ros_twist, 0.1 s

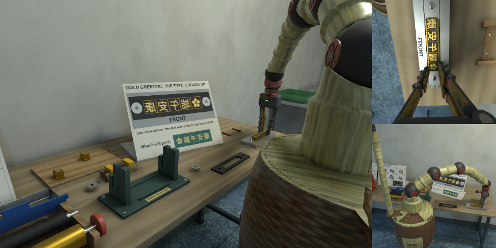R 300 -721 843, 0 1 -100, 98 -21 0, 23. Base. Camera 95 528 1229, 44 -85 -30, -88 -48 6

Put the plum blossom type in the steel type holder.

twist: {linear: {x: 0.000, y: 0.000, z: 0.000}, angular: {x: 0.00, y: 0.00, z: 0.00}}
gripper: {position: 0.034}
cmd_vel: {linear: {x: 0.000, y: 0.000}, angular: {z: 0.00}}
